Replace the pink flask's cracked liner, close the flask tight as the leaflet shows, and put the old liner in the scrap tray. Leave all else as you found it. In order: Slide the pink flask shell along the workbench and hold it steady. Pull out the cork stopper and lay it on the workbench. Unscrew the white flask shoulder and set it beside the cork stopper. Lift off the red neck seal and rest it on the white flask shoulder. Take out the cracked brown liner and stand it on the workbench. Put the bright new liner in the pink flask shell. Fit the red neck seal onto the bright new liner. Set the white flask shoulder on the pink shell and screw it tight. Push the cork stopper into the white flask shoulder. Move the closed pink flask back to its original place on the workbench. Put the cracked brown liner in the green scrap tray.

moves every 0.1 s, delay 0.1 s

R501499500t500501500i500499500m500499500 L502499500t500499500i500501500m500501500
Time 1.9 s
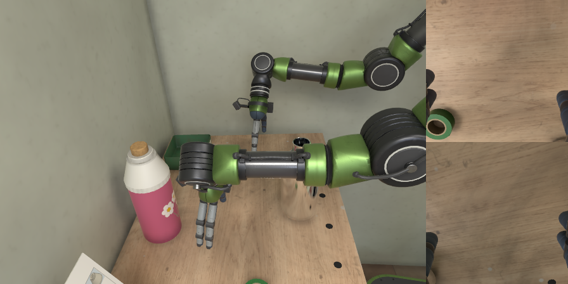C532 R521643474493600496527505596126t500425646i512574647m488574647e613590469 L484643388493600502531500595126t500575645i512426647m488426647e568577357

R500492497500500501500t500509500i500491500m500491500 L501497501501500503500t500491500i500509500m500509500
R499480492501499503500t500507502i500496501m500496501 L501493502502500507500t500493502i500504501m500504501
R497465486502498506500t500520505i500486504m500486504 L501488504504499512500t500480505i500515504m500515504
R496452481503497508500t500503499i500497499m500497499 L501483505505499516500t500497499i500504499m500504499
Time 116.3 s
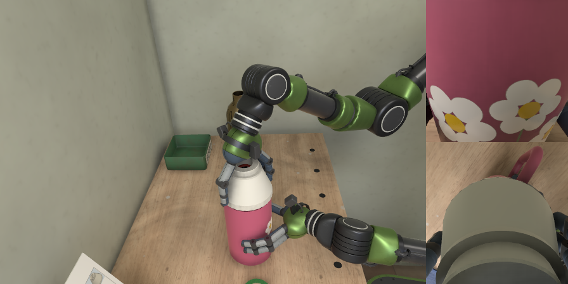C532 R505617386500600500580500559108t500439646i512564647m488564647e591598424 L505650386402518511511500599104t500559645i512438646m488438646e643643346

L500499500500499500500
R501498501499500501500
hold
Rt500534500i500470502m500471502
Rt500512502i500490502m500490502
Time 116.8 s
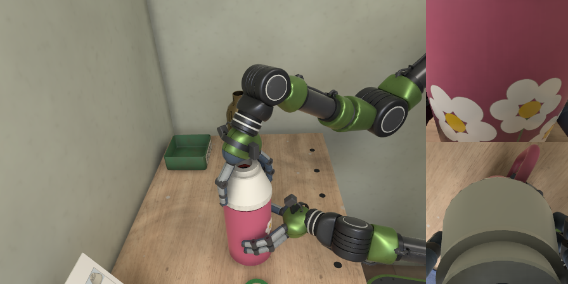C532 R504617386500600500581500559108t500439646i512564647m488564647e591598424 L505650386402518510510500599104t500559645i512438646m488438646e643643346

R502499501500499501500t500499500i500501500m500501500
R502499501500498501500t500498500i500502500m500502500
R502499501499495501500t500498500i500503500m500503500 L501500500500502500500
R502499501499482500500t500497500i500504500m500504500 L501500500500512500500
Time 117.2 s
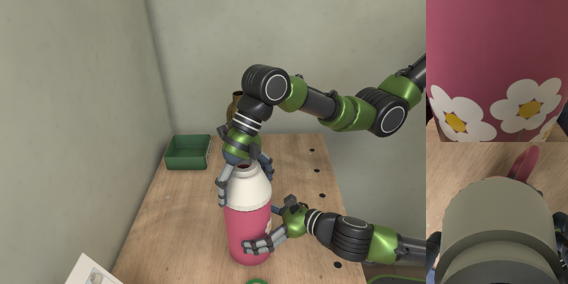C532 R504616385500600500579500561114t500435645i512567646m488566647e591599424 L505650386402518510511500599104t500559645i512438646m488438646e643643346

R502499501500467500500t500489500i500507500m500507500 L501500499500525500500
R502499501500455500500t500488499m500506500 L500500498500534500500
R501499500500450500500t500493500 L500500497500538500500
R501500501499448500500t500499500 L500500497500539500500
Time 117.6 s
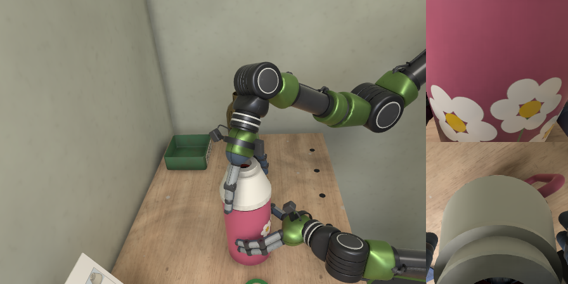C532 R505617386500600501543499590126t500423645i512574646m488574647e588595427 L505650386411518542542500591104t500559645i512438646m488438646e634643347

R501499500499447500500 L500500497500539500500
R501499501499447500500 L500500497500539500500
R502498501500450500500 L500500497500537500500
R502498501500465500500 L501499498500527499500
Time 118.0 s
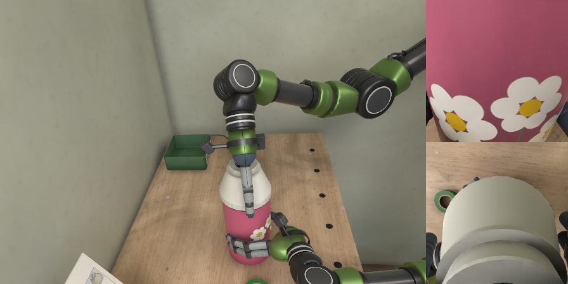C532 R505617386500600500481500598126t500424645i512574646m488574647e582583427 L505650386438518577578500563104t500559645i512438646m488438646e612640344

L501499499500515499500
L502499501
R503498501
hold
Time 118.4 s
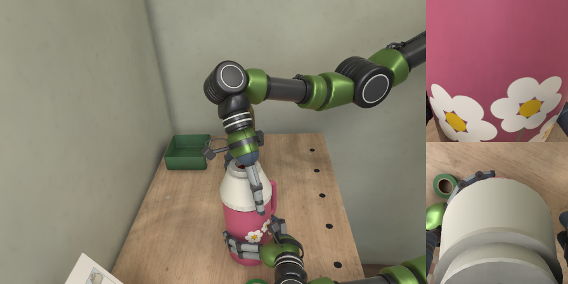C532 R505616385499600500466500594126t500424645i512574646m488574647e580578427 L505650386448518584585500553104t500559645i512438646m488438646e605638342

hold
hold
Rt500509500i500491500m500492500
R502499501500504500500t500513500i500488500m500488500 L502499502500498500500
R502499501500518500500t500512500i500488500m500489500 L502500503500487500500
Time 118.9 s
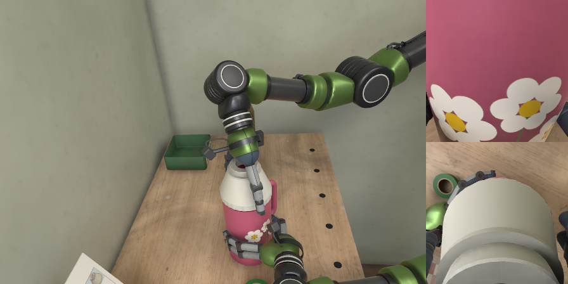C532 R505616385500600500466500594122t500430646i512568647m488569647e580579427 L505650386448518584585500552104t500559645i512438646m488438646e605638342

R502500501500535500500t500511500i500497500m500493500 L503500504500475500500
R502499501499547500500t500507502i500494502m500495502 L503500504500466500500
R502499501499551501500t500524503i500479503m500480503 L503500504500462500500
R501499501499553501500t500540500i500465502m500466502 L502500504500461500500
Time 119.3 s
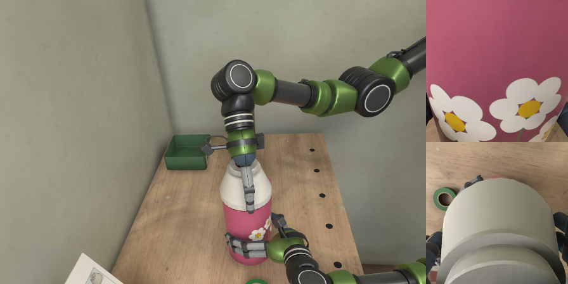C532 R505617386500600500507500600111t500437646i512565646m488565647e585590428 L506650386427518566567500574104t500559645i512438646m488438646e623643346

R501500500500553501500t500546497i500461501m500461501 L501500503500460500500
R501500500500553500500t500546496i500460500m500461500 L500500503500460500500
R501500500500550500500 L500500502500462500500
R501499500499536501500 L500499502500473501500
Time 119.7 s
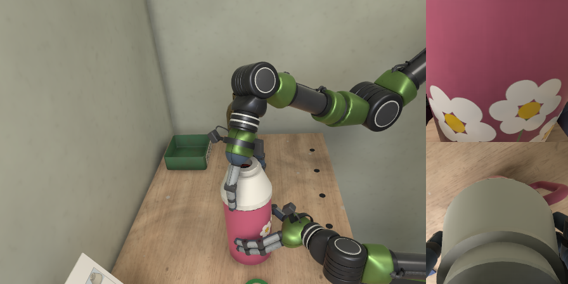C532 R505617386500600500564499576108t500438646i512564647m488563647e590598425 L505650386406519527527500596104t500559645i512438646m488438646e641643346

hold
hold
hold
hold
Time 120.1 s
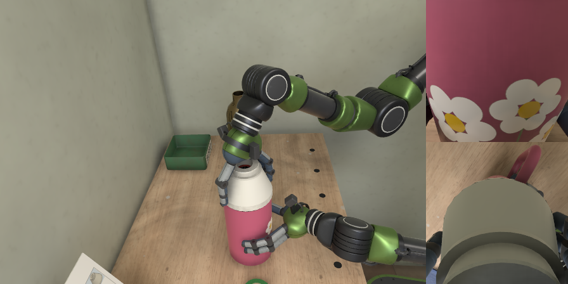C532 R504617386500600500581500559108t500438645i512564647m488563647e591599424 L505650386402518510511500599104t500559645i512438646m488438646e643643346

Rt500535500i500470502m500471502
R502499501500499501500t500512502i500490502m500490502
R502499501500498500500t500499500i500501500m500501500
R502499501500495500500t500498500i500502500m500502500 L500500500500502500500
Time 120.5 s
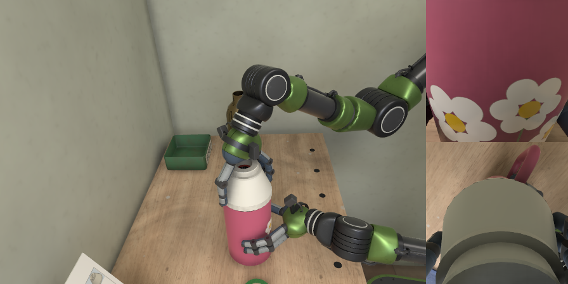C532 R504617386500600501580500560111t500437645i512564647m488564647e591599424 L505650386402518510510500599104t500559645i512438646m488438646e643643346

R502499501499482500500t500498500i500503500m500503500 L500500499500512500500
R502499501499467501500t500497500i500504500m500504500 L500500499500525500500
R501499501500455500500t500490500i500508500m500508500 L500500498500534500500
R501499500500450500500t500488500 L500500497500538500500
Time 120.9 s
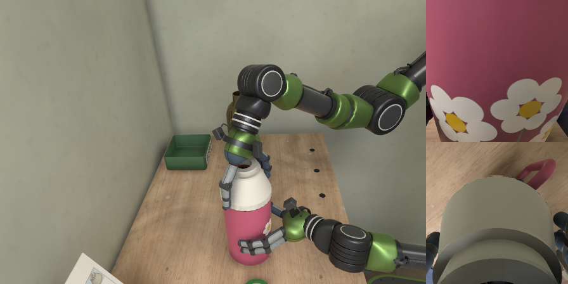C532 R505617386500600501556500583123t500431645i512570646m488570647e589596426 L505650387407518531532500595104t500559645i512438646m488438646e638643347

R501499500500448500500t500493500 L500500496500539500500
R501499500499447500500t500499500 L500500496500539500500
R501499500499447500500t500502500 L500500497500540500500
R502499501499450500500 L500499497500538500500
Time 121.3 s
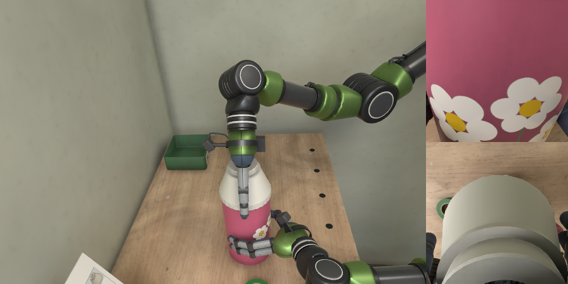C532 R505617385500600501496499600126t500424645i512574646m488574647e583586427 L505650386430518569571500571104t500559645i512438646m488438646e618641345

R502498501499465500500 L501499498500527500500
hold
L502499500
hold
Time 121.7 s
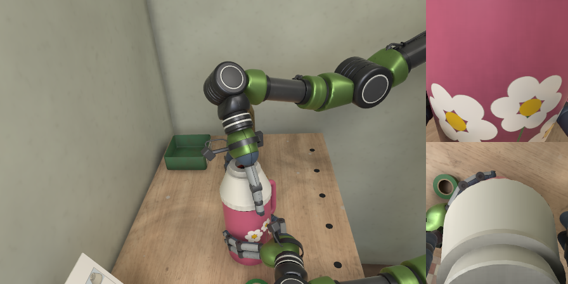C532 R505617385500600500466500594126t500425645i512574646m488574647e580579427 L505650386448518583585500553104t500559645i512438646m488438646e606638342

R503499501
Rt500505500i500495500m500496500
Rt500513500i500487500m500488500
R502499501500504500500t500512500i500488500m500488500 L502499500500499500500
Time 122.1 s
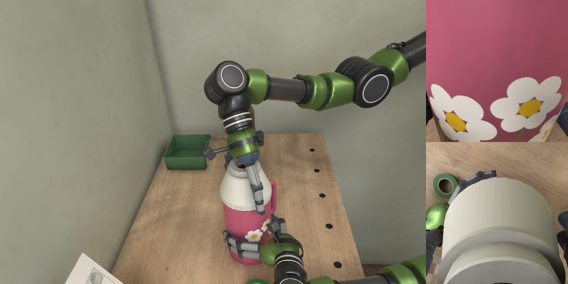C532 R505617385500600500466500594121t500430646i512568647m488569647e580579427 L505650386448518584585500553104t500559645i512438646m488438646e605638342

R502499501500519500500t500512500i500489500m500489500 L502500502500488500500
R501499501500535500500t500504500i500499500m500499500 L503500503500475500500
R502499500500547500500t500517503i500487503m500488503 L504500504500466499500
R503498501500551500500t500534502i500473503m500474503 L504500504500462500500
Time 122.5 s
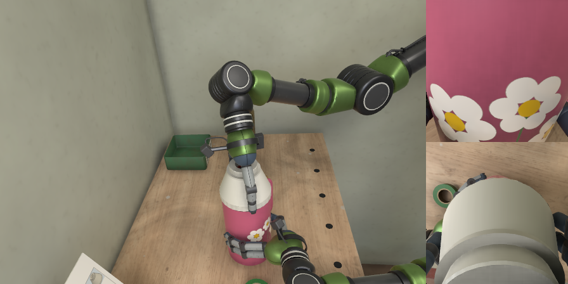C532 R504617385500600500499500600111t500437645i512565646m488565646e584587428 L505650386431518570571500570104t500559645i512438646m488438646e618641345

R502499501500552501500t500547497i500461501m500462501 L503500504500461500500
R501499501500553501500t500546497m500462501 L501500504500461500500
R500499501500553501500t500547496i500460500m500461500 L500500504500461500500
R500499500500550501500 L500500503500463500500
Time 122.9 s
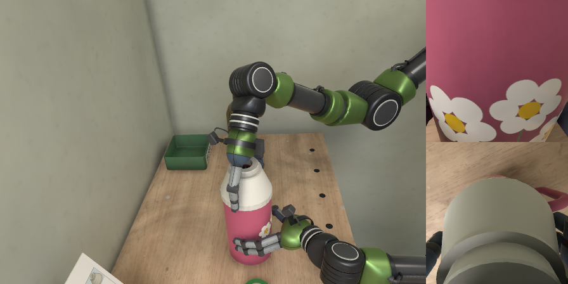C532 R505617386500600500559500581108t500439645i512564647m488564647e589597426 L505650387407519532533500594104t500559645i512438646m488438646e638643347

R501499500500535501500 L500499502501473501500
R501499500500519501500
hold
L500499501500498500500
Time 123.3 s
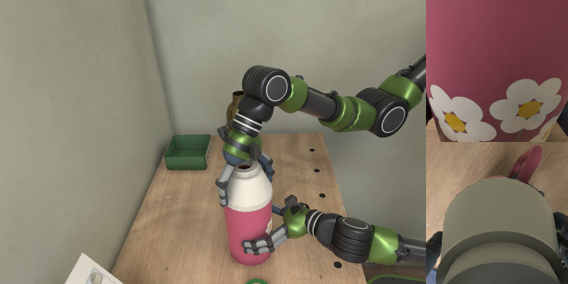C532 R504617385500600500581500559108t500439645i512564647m488564647e591599424 L505650386402518511511500599104t500559645i512438646m488438646e643643346

L500499501
hold
hold
R501499501500499500500t500536500i500470502m500471502
R501499501500498500500t500512502i500490502m500490502
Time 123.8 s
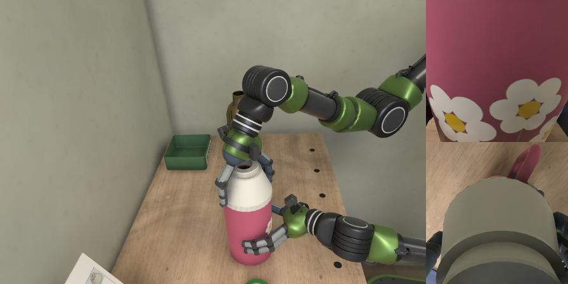C532 R504617385500600500581500559108t500439645i512564647m488564647e591599424 L505650386402518510510500599104t500559645i512438646m488438646e643643346

Rt500499500i500501500m500501500
R502499501499495500500t500498500i500502500m500502500 L500499500500502500500
R502499501500482500500t500497500i500503500m500503500 L500500499500512500500
R502499501500467500500t500497500i500504500m500504500 L500500499500525500500
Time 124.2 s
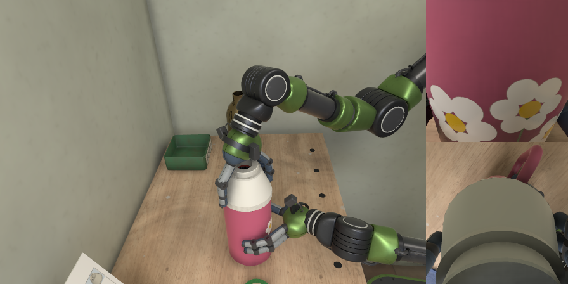C532 R505617386500600500576500565115t500435645i512567646m488567647e591598425 L505650386403519514514500599104t500559645i512438646m488438646e642643346

R502499501500455500500t500489500i500507500m500507500 L500500498500534500500
R501499500499450500500t500488499 L500500497500538500500
R501499501499448500500t500493500 L500500497500539500500
R501498501499447500500t500499500 L500500497500539500500
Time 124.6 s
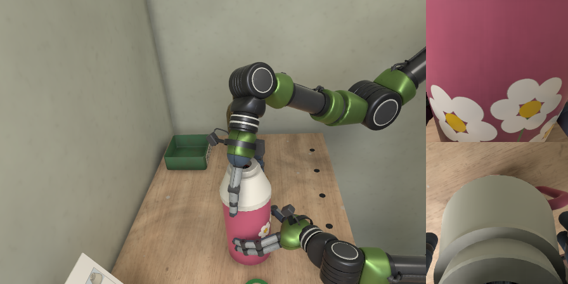C532 R505617386500600501528499596126t500423645i512574646m488574646e586593427 L505650386416518552553500585104t500559645i512438646m488438646e629643346

R502498501500447500500 L500500497500539500500
R502499501500450500500 L500499497500537500500
R502499500499465500500 L500499497500527500500
hold
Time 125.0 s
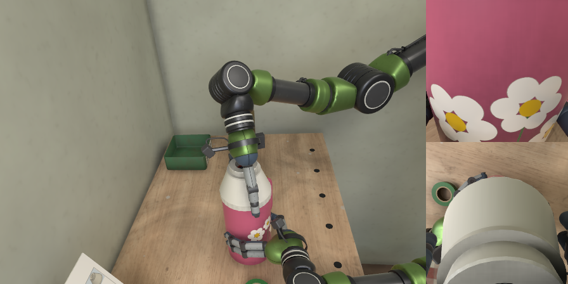C532 R505617386500600500470500595126t500425645i512574646m488574646e581580427 L505650386445518581583500556104t500559645i512438646m488438646e608639343

L502499500
hold
hold
R502499501
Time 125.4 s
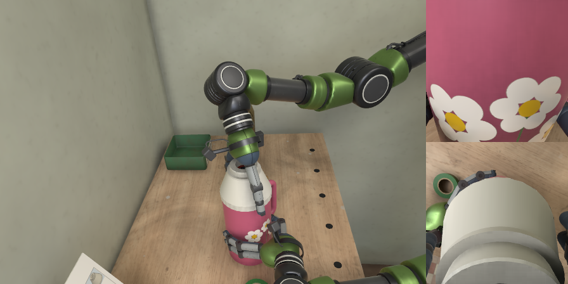C532 R505617385500600500466500594126t500425645i512574646m488574646e580579427 L505650386448518583585500553104t500559645i512438646m488438646e605638342

hold
Rt500509500i500491500m500491500
R502499501500501500500t500513500i500487500m500488500
R502499501500510500500t500512500i500488500m500488500 L502499502500494500500
R502499501500526500500t500512500i500493500m500497500 L503500503500482500500
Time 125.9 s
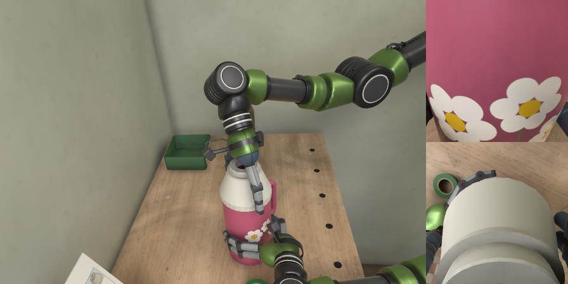C532 R505617386500600500467500594113t500434645i512565646m488565647e581579427 L505650386448518583585500553104t500559645i512438646m488438646e606638342

R502499501500541501500t500508502i500494502m500494502 L503500504500470500500
R502499501500550501500t500525503i500480503m500480503 L504500504500463500500
R502499501500552500500t500540500i500465502m500465502 L503500504500461500500
R501499500500553500500t500546498i500461501m500461501 L502500504500461500500
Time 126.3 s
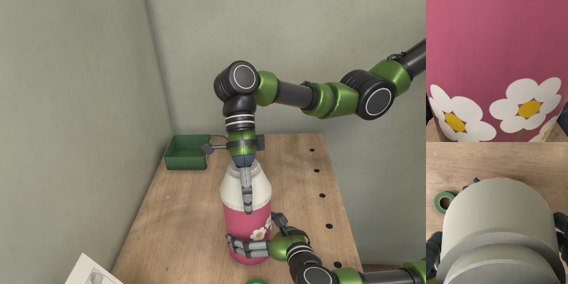C532 R505617386500600500514500599109t500438646i512564647m488564647e586592428 L506650386424518562563500578104t500559645i512438646m488438646e626643346

R501499500500553500500t500547496i500460500m500460500 L500500503500461500500
R501499500500553501500 L500500503500460500500
R501499500500543501500 L500499503500467501500
R501499501500526501500 L500499502501480501500
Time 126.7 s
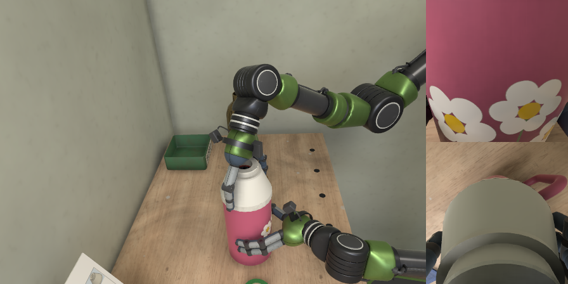C532 R505617386500600500570500571108t500438645i512563647m488563647e591599425 L505650386404519521522500598104t500559645i512438646m488438646e642643346

R501499501500511501500
hold
hold
L500499501500499500500
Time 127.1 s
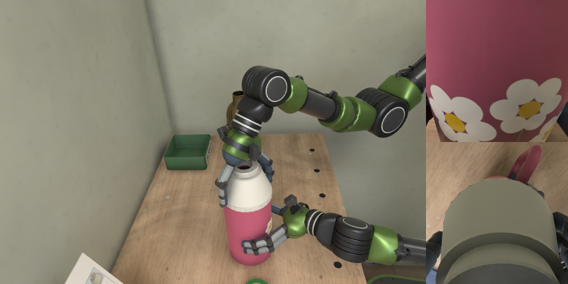C532 R504617386500600500581500559108t500438645i512563647m488563647e591599424 L505650386402518511511500599104t500559645i512438646m488438646e643643346

hold
hold
hold
R502499501500499500500t500524501i500480502m500480502
Rt500499500i500500501m500500501
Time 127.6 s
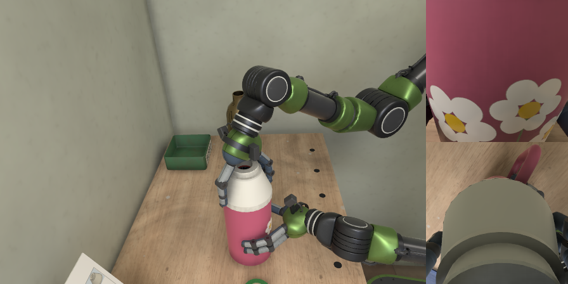C532 R504617386500600500581500559108t500438645i512563647m488563647e592599424 L505650386402518510510500599104t500559645i512438646m488438646e643643346

R502499501500498500500t500499500i500502500m500502500
R502499501499495500500t500498500i500503500m500503500 L500499500500502500500
R502499501499482500500t500498501i500503500m500503500 L500500500500512500500
R502499501500467500500t500492501i500507500m500507500 L500500499500525500500
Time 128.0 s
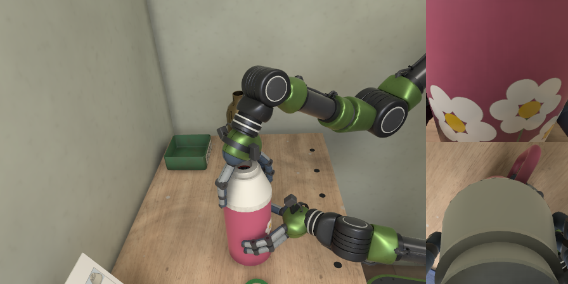C532 R505617386500600500578500562115t500434645i512566647m488566647e591599425 L505650386402519511512500599104t500559645i512438646m488438646e642643346

R501499501500455500500t500489500i500507500m500507500 L500500498500534500500
R500499500500449500500t500492500i500505500 L500500497500538500500
R500499500499448500500t500497500 L500500496500539500500
R501499500499447500500t500501500 L500500496500539500500
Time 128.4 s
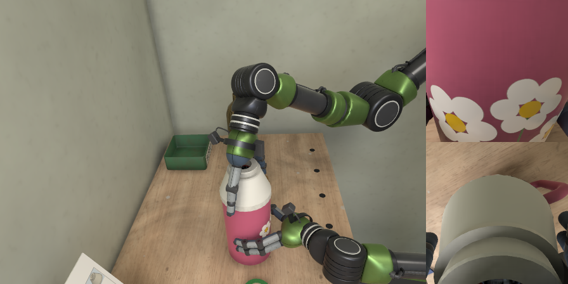C532 R505617386500600501536499593126t500424645i512574647m488574647e586592427 L505650386414518547548500588104t500559645i512438646m488438646e629643346

R502499501499447500500 L500500497500539500500
R502498501500450500500 L500499498500537500500
R502498501499465500500 L500499498500526500500
L501499499500514499500
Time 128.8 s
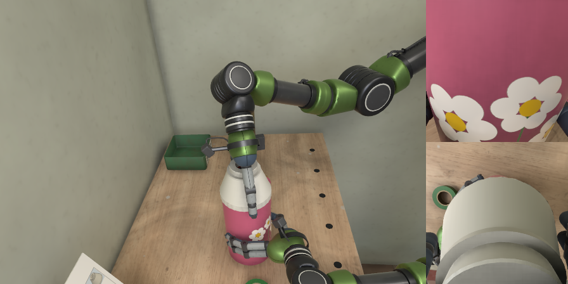C532 R505617386500600501474499597126t500425645i512574647m488574647e581579427 L505650386442518580581500559104t500559645i512438646m488438646e607639343

R503499501
hold
hold
R502499501500501500500t500505500i500496500m500496500 L501499501500501500500
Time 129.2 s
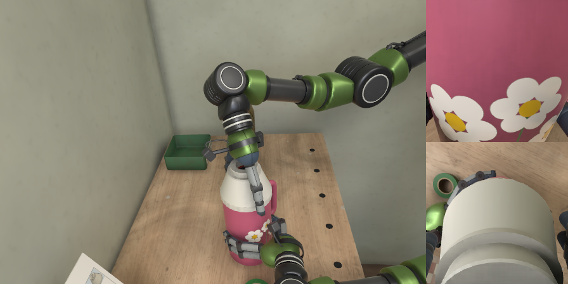C532 R505617385500600500466500594126t500425645i512574647m488574647e580579427 L505650386448518583585500553104t500559645i512438646m488438646e605638342

R502499501500502500500t500513500i500488500m500488500 L501499501500500500500
R502499501500505500500t500512500i500488500 L502499502500493500500
R502500501500508500500t500511500i500489500m500490500 L502499502500485500500
R502499501500510501500t500501500i500501500m500501500 L503499503500479500500
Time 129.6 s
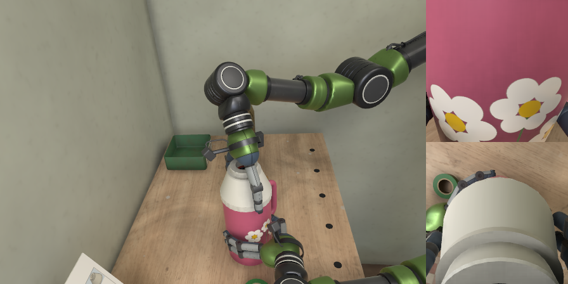C532 R505617385500600500469500595112t500436645i512564647m488565647e581580427 L505650386445518581583500556104t500559645i512438646m488438646e609639343

R502498501500511501500t500517503i500488503m500488503 L503499503500476500500
R502498501500512500500t500534501i500474503m500474503 L503499503500476500500
R501499501500512500500t500546497i500462501m500462501 L502499503500475500500
R501499501500512500500m500462501 L501499502500475500500
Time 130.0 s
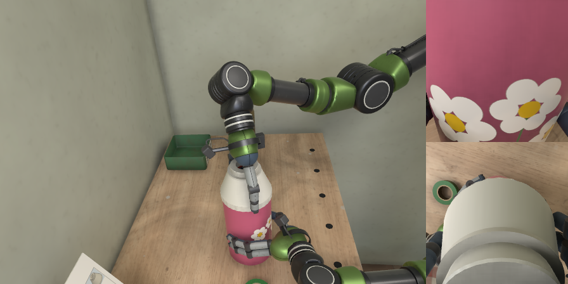C532 R505617386500600500482500598109t500439646i512564647m488565647e582584428 L506650386425519564565500576104t500559645i512438646m488438646e624643346

R502499501500512500500t500546496i500460500m500460500 L501499502500475500500
R502499500500512500500 L501499501501476500500
R502499500500512500500 L501500502500476501500
R501499501500512500500 L501500502500476501500
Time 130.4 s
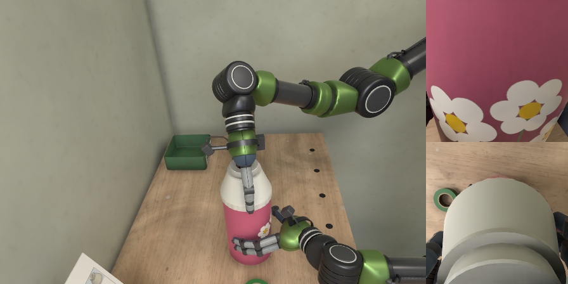C532 R505617385500600500497500600108t500439646i512564647m488564647e584587428 L505650386410519540540500592104t500559645i512438646m488438646e636644347

R502499502500513500500 L501499503500477500500
R501499502500514501500 L500499502500484500500
R501499501500515501500 L500499501500491500500
R501499501500516500500
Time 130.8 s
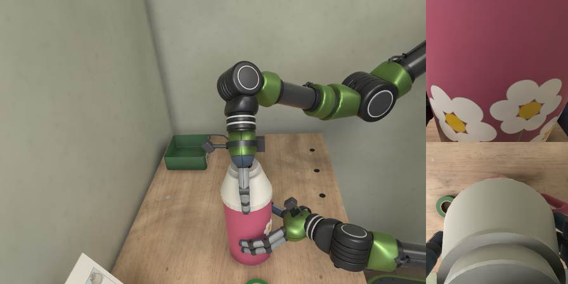C532 R505617386500600500513500599108t500439645i512564647m488564647e585591428 L505650386403519518518500598104t500559645i512438646m488438646e642643346

R501499501500517500500
R502499501500518500500
R502499501500518500500
R502499501500517500500
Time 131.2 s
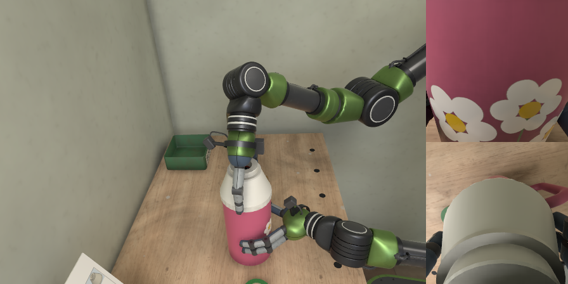C532 R504617385500600500533500595108t500439645i512563647m488564647e587594427 L505650386403519516516500599104t500559645i512438646m488438646e642643346

R502499501500517500500
R502499501500518500500
R502499501500518500500
R502499501500518501500
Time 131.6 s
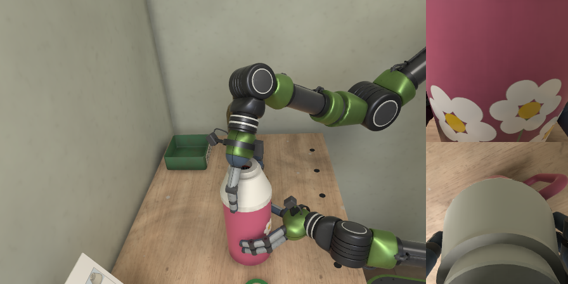C532 R504617386500600500551500586108t500439645i512563647m488564647e589596427 L505650386403519517517500599104t500559645i512438646m488438646e642643346

R502499501500518500500
R502499501500515500500
R502499501500511500500
R502499501500500500500 L501498501500500500500
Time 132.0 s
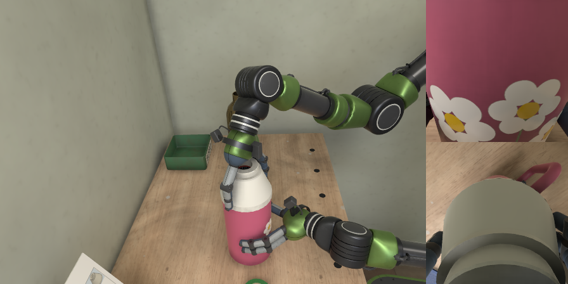C532 R504617386500600500565500576108t500439645i512563647m488564647e590598426 L505650386403519518519500598104t500559645i512438646m488438647e641643346

hold
hold
L502498501
hold
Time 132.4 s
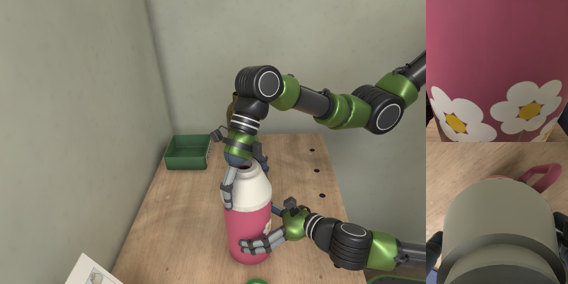C532 R504617386500600500563500578108t500439645i512564647m488564647e590598426 L505650387404519519519500598104t500559645i512438646m488438647e641643346

hold
R501499500500503500500 L501499500500497500500
R501499500500506500500 L501500501500496500500
R501499500500507500500 L501501501500495500500
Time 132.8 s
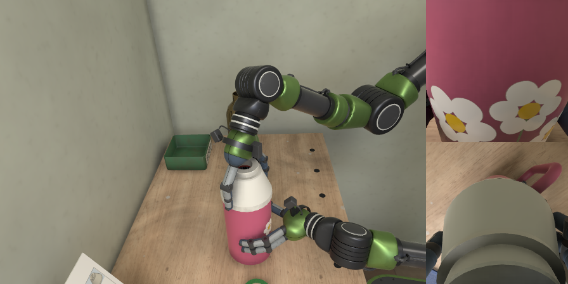C532 R504617386500600500564500577108t500439645i512564647m488564647e590597426 L505650387403519518518500598104t500560645i512439646m488439647e642643346

hold
hold
hold
R501499500t500533500i500472502m500472502 L501501499499495500500
R502498500t500509501i500492501m500492501
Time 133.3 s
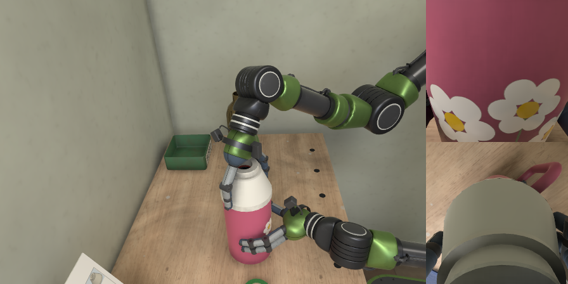C532 R504617386500600501565500576108t500439645i512564647m488564647e590597426 L505650387403518519519499598104t500559645i512439647m488438647e641643346

Rt500499500i500501500m500501500 L501501500499493500500
R502497500t500498500i500502500m500502500 L501501500499491500500
R502487500t500497500i500503500m500503500 L501501501
R501473501t500496501i500504501m500504501 L502500501500495500500
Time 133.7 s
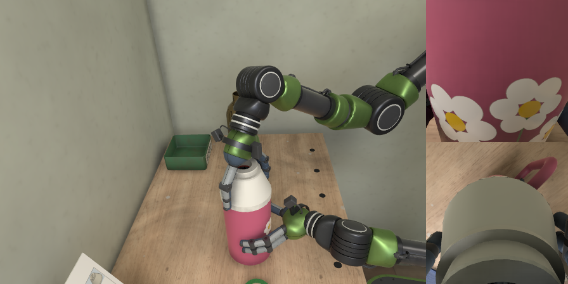C532 R505616386500600500567500574115t500436645i512567646m488567646e590597425 L505650386403518513513500599104t500559645i512438646m488438647e642643346

R500459503499504500500t500489500i500507500m500506500
R497453506499506499500t500491500i500505500m500504500
R491452518498509498500t500495500i500502500
R483458532497511498500 Lt500455496i500539499m500538499
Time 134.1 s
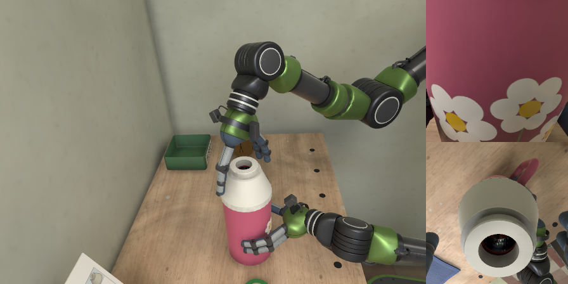C532 R503602387501600499572500570126t500426645i512573646m488573646e586590425 L505650386402518511511500599104t500559645i512438646m488438647e643643346

R479472547497512498500
R479488556497511498500
R486506561498508498500
R494519561498506498500
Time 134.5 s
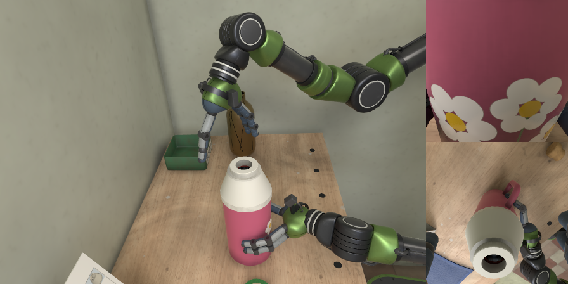C532 R496595405503600495580500560126t500426646i512573647m488573646e581584434 L505650386402518510510500599104t500559645i512438646m488438647e643643346

R505530557
R514536552
R522541546500499500500
R528544541500497501500
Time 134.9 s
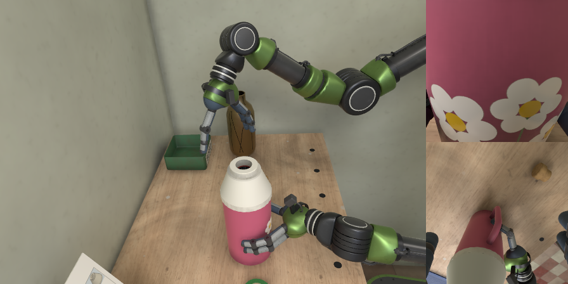C532 R499607424504600494582500558126t500426646i512573647m488573646e585596445 L505650386402518510510500599104t500559645i512438646m488438647e643643346

R533545536501494501500
R537546532502492501500
R540545528502490501500
R542545525502488501500
